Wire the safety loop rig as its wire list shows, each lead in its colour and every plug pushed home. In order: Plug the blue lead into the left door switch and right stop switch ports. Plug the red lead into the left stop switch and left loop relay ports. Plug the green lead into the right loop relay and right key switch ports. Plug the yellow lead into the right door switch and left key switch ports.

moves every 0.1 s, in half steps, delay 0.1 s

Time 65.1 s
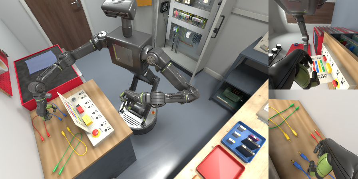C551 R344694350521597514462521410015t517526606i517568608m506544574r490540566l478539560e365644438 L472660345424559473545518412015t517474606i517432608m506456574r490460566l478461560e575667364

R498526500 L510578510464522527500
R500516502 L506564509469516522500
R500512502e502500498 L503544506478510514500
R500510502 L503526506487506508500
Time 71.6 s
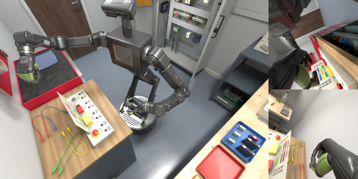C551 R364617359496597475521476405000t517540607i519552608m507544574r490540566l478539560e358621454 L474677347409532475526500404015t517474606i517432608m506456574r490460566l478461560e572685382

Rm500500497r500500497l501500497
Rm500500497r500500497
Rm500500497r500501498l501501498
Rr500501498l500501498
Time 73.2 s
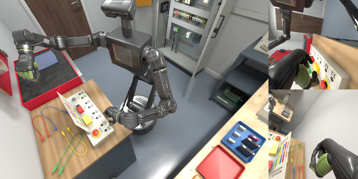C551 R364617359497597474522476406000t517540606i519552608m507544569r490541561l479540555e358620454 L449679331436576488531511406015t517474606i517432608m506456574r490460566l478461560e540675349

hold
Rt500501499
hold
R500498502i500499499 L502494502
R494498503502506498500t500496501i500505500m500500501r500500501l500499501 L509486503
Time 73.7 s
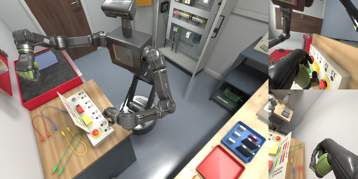C551 R364617359497597474522476406000t517540606i519551608m507544569r490541561l479540555e358620454 L448679331437577488531511406015t517474606i517432608m506456574r490460566l478461560e538674348

R487498506501514496500t500489501i499513501m500499503r500499503l500499503 L513476504
R477498510503524493500t500487500i498516500m500499504r500499505l500499504 L513474506499502504500
R466498512506532491500t500489500m499500505l501499503 L509476506499502506500
R454498514508542486500l500500502 L505480507497504507500
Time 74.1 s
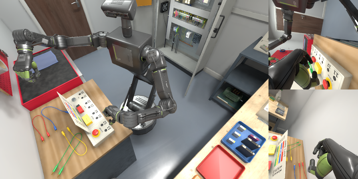C551 R360617360498597477508477403010t517529606i518565608m507543572r490540565l479539558e358620455 L450675331435575488530511405015t517474606i517432608m506456574r490460566l478461560e539673348

R446500516509552484500l500500501 L501480506496504509500
R442500517511556482500 L493484507494506513500
R442498517511558482500 L486492511495508517500
R446504516511558484500 L480498512493510519500
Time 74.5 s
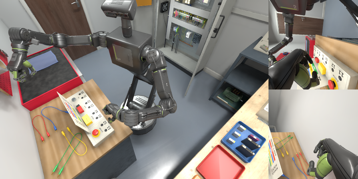C551 R348617364503599484468486406016t517525606i517569607m506544575r490540566l478539560e358617456 L449671333429570488526510404015t517474606i517432608m506456574r490460566l478461560e540673348

R450512515509556484500t500501500 L473502509492512522500
R458522514509556482500 L465510510490512526500
R466532512511556482500e506492487 L461516509489512526500
R473544509511556484500e505496483 L461518509490512526500
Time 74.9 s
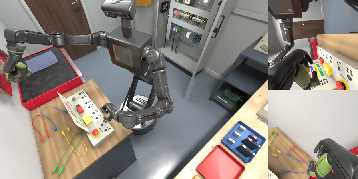C551 R338621367511599489431500428015t517526606i517569607m506544575r490540566l479539560e359615454 L442672335417555491515508401015t517474606i517432608m506456574r490460566l478461560e536678350

R479550508509554484500e503504483 L463516509492512524500
R483554505509554484500 L467514508492512522500
R485550507509550484500 L471514507491510518500
R489542506508542486500 L479510506494506513500
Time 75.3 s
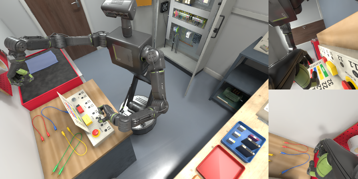C551 R333632368519598490409514462015t517526606i517569607m506544575r490540566l479539560e359615451 L433675336408540496505503400015t517474606i517432608m506456574r490460566l478461560e530683354

R492532503506532489500 L485506505496504511500
R494520503505522493500 L489504504497504509500
R498512502504514497500 L492502503497504507500
L498500502
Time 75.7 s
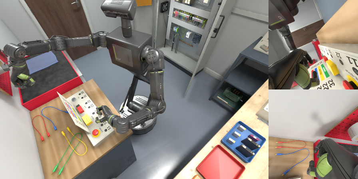C551 R331639369524597490404522483015t517526606i517569607m506544575r490540566l479539560e360617447 L429677337406533499501501400015t517474606i517432608m506456574r490460566l478461560e526685355

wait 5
R504496501
L504498501
hold
hold
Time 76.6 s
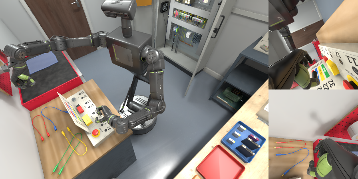C551 R331639369524597490404522484015t517526606i517569607m506544575r490540566l479539560e360617447 L429677337405532499501500400015t517474606i517432608m506456574r490460566l478461560e526685356

hold
B499498505
B495493516
L500498502 B491486531
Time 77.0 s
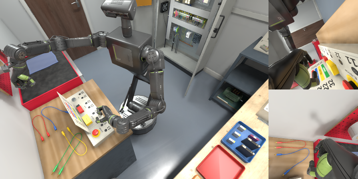C551 R332639368524597490404522483015t517526606i517569607m506544575r490540566l479539560e360617447 L430677336405532498502500400015t517474606i517432608m506456574r490460566l478461560e526685356

B488480545
B485475556
B483471565
B482469570
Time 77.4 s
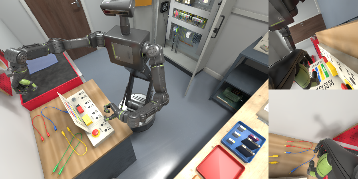C551 R341639357525597494407522470015t517526606i517569607m506544575r490540566l479539560e358617440 L443677340406532485516500401015t517474606i517432608m506456574r490460566l478461560e534685370

B482468573
B482468572
B483470567
B484474559
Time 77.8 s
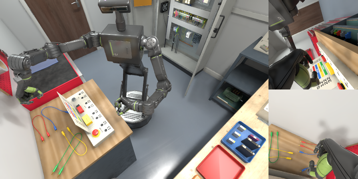C551 R357639342526597499416522450015t517526606i517569607m506544575r490540566l479539560e356617426 L460677347412532465537500407015t517474606i517432608m506456574r490460566l478461560e542685397

B487478549
B490484537
B494490523
B497496509
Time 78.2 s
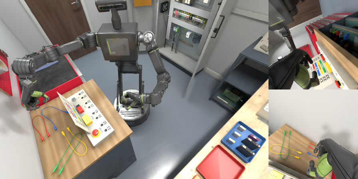C551 R368639335526597503424522439015t517526606i517569607m506544575r490540566l479539560e356617417 L470677354418532453550500413015t517474606i517432608m506456574r490460566l478461560e545685416

hold
hold
hold
hold
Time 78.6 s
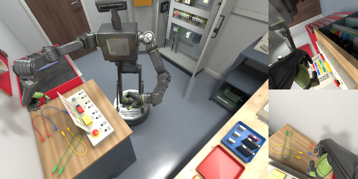C551 R369639334525597503424522439015t517526606i517569607m506544575r490540566l479539560e356617416 L471677354418532452550500413015t517474606i517432608m506456574r490460566l478461560e545685418

hold
hold
hold
hold
R500498502
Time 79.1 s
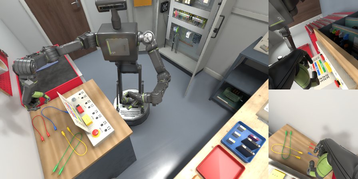C551 R369639334526597503424522439015t517526606i517569607m506544575r490540566l479539560e356617416 L470677354418532452550500413015t517474606i517432608m506456574r490460566l478461560e545685418

R496506503
R489518504
R479534506
R469550506
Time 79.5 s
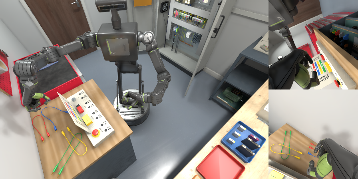C551 R367642334526597503424522439015t517526606i517569607m506544575r490540566l479539560e355618417 L471677354418532452550500413015t517474606i517432608m506456574r490460566l478461560e545685419

R458570506
R448586505
R444594506
R442598506500500498500
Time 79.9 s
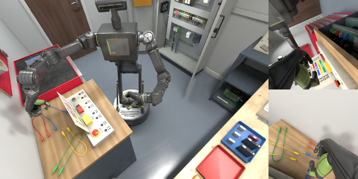C551 R357659335525597503424522439015t517526606i517569607m506544575r490540566l479539560e350626421 L470677354418532452550500413015t517474606i517432608m506456574r490460566l478461560e545685418

R444600506e482538524
R448600507e487536519
R458598506e494534511
R470596505
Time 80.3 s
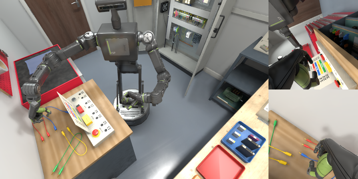C551 R345681336526596503424523439015t517526606i517569607m506544575r490540566l479539560e345635426 L470677354418532452550500413015t517474606i517432608m506456574r490460566l478461560e545685419

R482580503
R490564502
R498544502
R503528504
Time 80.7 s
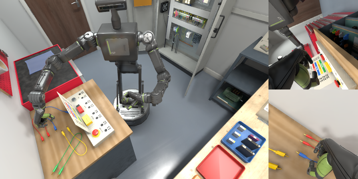C551 R341698336526596503424523439015t517526606i517569607m506544575r490540566l479539560e346642427 L470677354418532452550500413015t517474606i517432608m506456574r490460566l478461560e545685418

R502510502
hold
hold
hold
hold
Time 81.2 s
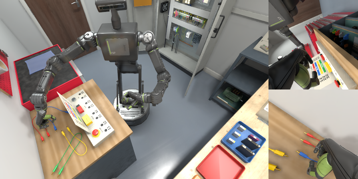C551 R341701336526597503424522439015t517526606i517569607m506544575r490540566l479539560e346644427 L470677354418532452550500413015t517474606i517432608m506456574r490460566l478461560e545685418

hold
R508508501i500499500
R512520498t500503499i500497499m500500498r500501499l500500499
R514530498t500501500i500499500m500500499r499500500l501500500
R512530498t500503499i500497499m500500499r500500499l500500499
R508524499t500499500i500499500m500500501r500500501l501500500
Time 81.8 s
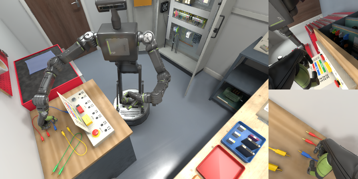C551 R343705336526597503424522439013t517528606i517567607m506544573r490540565l479539559e347646426 L470677354418532452550500413015t517474606i517432608m506456574r490460566l478461560e545685418

R504514501t500502499i500497499m500500499r500500499l500500499
R502506502t500501501i500498501m500500501r500500501l500500501
Rt500501500i500499500r499500500l500501500
Rt500503499i500497499m500500498r500501498l500501498
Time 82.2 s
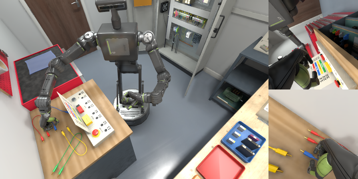C551 R343709335526597503424522439010t517529606i518565607m506543573r490540565l479539559e348647426 L470677355418532452550500413015t517474606i517432608m506456574r490460566l478461560e545685418

Rt501505498i501495498m500500497r500500497l501500497
Rt500502500i500497500r500500497l501500497
Rt500502500i500497500m500500497r500500497l501500498
Rt500502500i500497500m500500497r500500497l500500498
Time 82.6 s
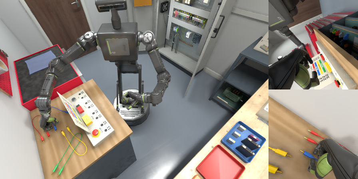C551 R343709335525597502424522439005t518533605i518562606m506543571r490540563l479540557e348647426 L470677354418532452550500413015t517474606i517432608m506456574r490460566l478461560e545685418

Rt500503499m500500497r500500497l500500498
Rt500503499i500497500m500500497r500500497l500500498
Rt500503499i500497500m500500497r500501497l500501498
Ri500497500m500500497l500501498
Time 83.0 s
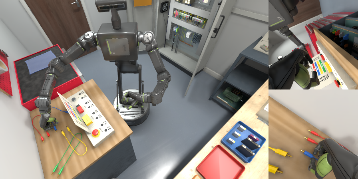C551 R343709335526597502424522439001t518535604i518560606m506543567r490540560l479540554e348647426 L470677354418532452550500413015t517474606i517432608m506456574r490460566l478461560e545685418

Rt500502500i500497500m500501497r500501498l500501498
Rr500501498
Rt500503500i500497500l500501499
Rm500501499r499501499l500501499
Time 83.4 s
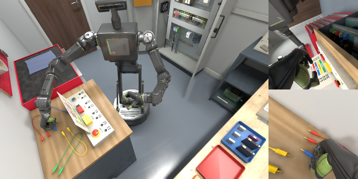C551 R343709335526597503424522439000t518537605i519558606m506544563r490541557l478541552e348647426 L470677354418532452550500413015t517474606i517432608m506456574r490460566l478461560e545685418

Ri500497499r499502499
Rt501503499i501496499
R503500506
R505486505
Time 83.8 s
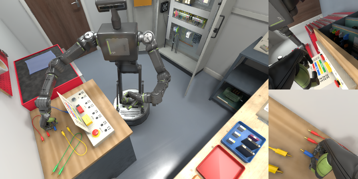C551 R343709335526597503424522439000t518537605i519557606m506545562r490543556l478542551e348647426 L470677354418532452550500413015t517474606i517432608m506456574r490460566l478461560e545685418

R505466503i500497499
R502430502498498500500
R503396506498494502500t500502499i500499500m500500502r500499501l501499501
R508368513493486507500m500499503r500499503l501499502e477448516
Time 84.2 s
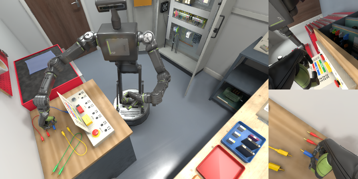C551 R344702335526597503424522438000t518537606i519556607m506545562r490543556l478542551e347645426 L470677354418532452550500413015t517474606i517432608m506456574r490460566l478461560e545685418

R520354521488476512500m500499504r500499503l501499503e470446528
R533350537485464517500r500499503e465450543
R545350549481454520500i500498499m500500502
R553350557478450522500
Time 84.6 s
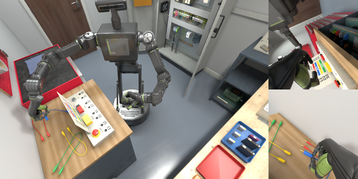C551 R347672339517599499435510425000t518537606i519557607m506544566r490542559l478541554e340634433 L470677354418532453550500413015t517474606i517432608m506456574r490460566l478461560e545685418

R558350561478448524500t500503499i500497499
R560352564478448524500m500500499r500501499l500500499
R560352564478448522500i501496498m500501498r500501498e488462533
R560352564478448522500t500504499l500500498e492458526
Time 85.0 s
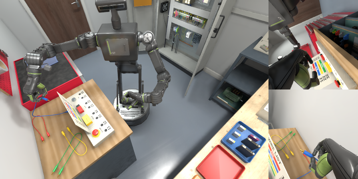C551 R358640351502599485468487406000t518537606i519557608m506544567r490542559l478541554e334626444 L470677354418532452550500413015t517474606i517432608m506456574r490460566l478461560e545685418

R558350561478448524500t500504498m500501498r500501498
R550350554478450524500l500501499
R540352544478450522500
R530352529476448523500
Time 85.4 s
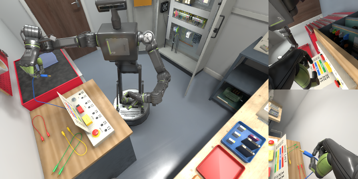C551 R369608363493595468508469405000t518537606i519556608m506545564r490543557l478541552e334618447 L470677354418532452550500413015t517474606i517432608m506456574r490460566l478461560e545685418

R521352516476448523500
R526352508476450525500e541434456
R539352501478450524500e555422454
R558356496478454522500e570412451
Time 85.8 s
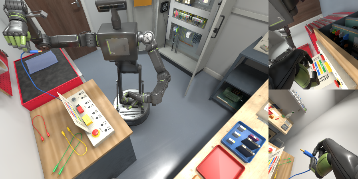C551 R375576366494586450548458423000t518537606i519556608m506545564r490543557l478542552e340606440 L470677354418532452550500413015t517474606i517432608m506456574r490460566l478461560e545685418

R574366491479460520500e585408454
R593390487484470515500e591414463
R611418484490482510500e588428470
R630454478495492505500e580452471
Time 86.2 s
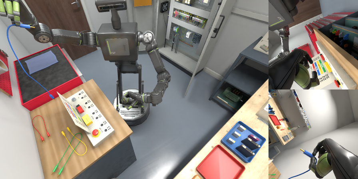C551 R390548363500578438574458448000t518537606i519556608m506545564r490543557l478542552e358587431 L470677354418532452550500414015t517474606i517432608m506456574r490460566l478461560e545685418

R644480474e576468468
R651494471e579476467
R652500473e584478471
R640510477e577488474
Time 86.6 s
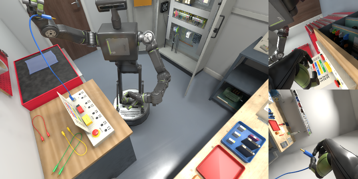C551 R420542357500577436577459451000t518537606i519556608m506545564r490543557l478542552e375578425 L471677354418532452550500413015t517474606i517432608m506456574r490460566l478461560e545685418

R622522480e563498476
R601546484
R581568487
R561584489
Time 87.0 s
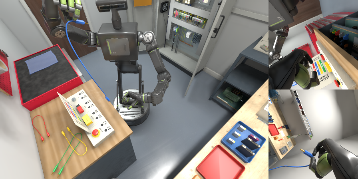C551 R448547352500577436577459451000t518537606i519556608m506545564r490543557l478542552e389577419 L471677354418532452550500413015t517474606i517432608m506456574r490460566l478461560e545685418

R543594492
R526598497
R511596502e462550480
R503584504e463544488
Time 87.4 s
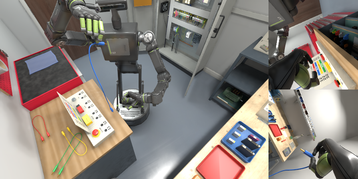C551 R459567349500576435577459451000t518537606i519556608m506545564r490543557l478542552e386587412 L471677354418532452550500413015t517474606i517432608m506456574r490460566l478461560e545685418

R499568504e474538489
R497544505e482526493
R498522502
R498508502
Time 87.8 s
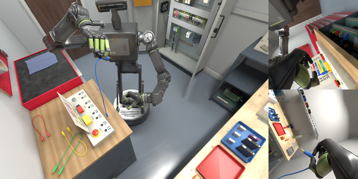C551 R460583349500576435577459451000t518537606i519556608m506545564r490543557l478542552e379595410 L471677354418532452550500413015t517474606i517432608m506456574r490460566l478461560e545685418

Rt500503499i500497499
Rt500502499i500498499m500499502r500499501l501499501
Rm500499503r500499502l501499502
Rr500499503
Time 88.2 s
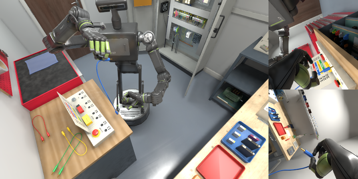C551 R460584349500576436577459451000t518537606i519556608m506545564r490543557l478542552e379595410 L471677354418532452550500413015t517474606i517432608m506456574r490460566l478461560e545685418

Rm500500502l501499502
hold
R497498505t500503501i500497501m500500508r500498506l500499506
Rl500499505
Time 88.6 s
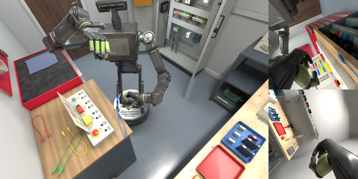C551 R460584349500576436577459451000t518539605i519555607m506544567r490542560l479540554e379595410 L471677354418532452550500413015t517474606i517432608m506456574r490460566l478461560e545685418

Rt500503501i500497501r500499505
Rt500501499i500498499m500500501
Rt500504497i501495497m500500498r500501498l500500498
R498498502t500502498i501497498m500500497r500500497l501500497
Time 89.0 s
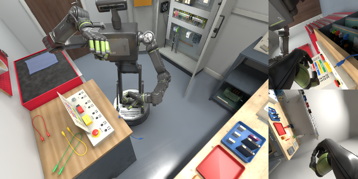C551 R459584349500576436577459451000t518541607i519553609m506544574r490540566l479539559e379595410 L471677354418532452550500413015t517474606i517432608m506456574r490460566l478461560e545685418

Rm500500497r500500497
Rm500500497r500500497l501501498
Rm500500497
Rr500501498l500501499
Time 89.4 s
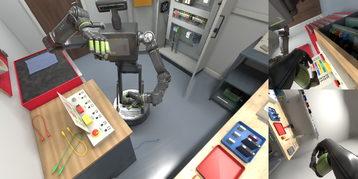C551 R459584349500576436577459451000t517541606i519552608m506544571r490540563l479539556e379595410 L471677354418532452550500413015t517474606i517432608m506456574r490460566l478461560e545685418

Rl500500499
hold
hold
hold
